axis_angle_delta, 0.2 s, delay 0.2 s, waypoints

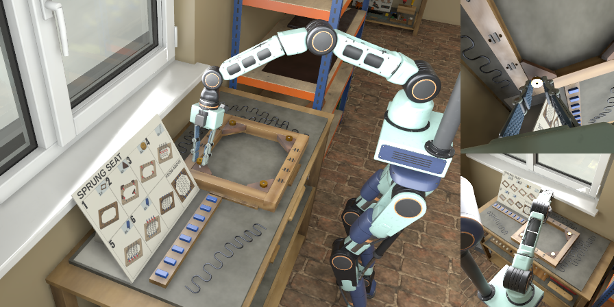R 647 321 96, 2 26 -97, -100 9 0, 26. Base. Camera 125 1468 1070, 27 -75 -60, -93 -38 5

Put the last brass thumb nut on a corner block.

position: 0.0 0.0 -1.1; rotation: 0.99 -0.14 -0.07 0.5; gripper: 1.8
base: 0.0 0.0 0.0
